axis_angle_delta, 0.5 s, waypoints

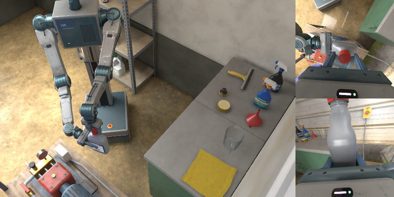R 795 80 1029, 46 88 -14, 89 -46 0, 55. L 794 84 1166, 1 0 -100, 43 90 0, 58. Camera 1651 363 2540, -61 3 -79, 9 100 -3

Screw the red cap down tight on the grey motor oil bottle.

right position: -0.1 0.0 0.2; rotation: 0.80 -0.60 0.01 0.3; gripper: 4.5
left position: 0.0 0.0 0.1; rotation: 0.01 1.00 -0.08 0.3; gripper: 2.9
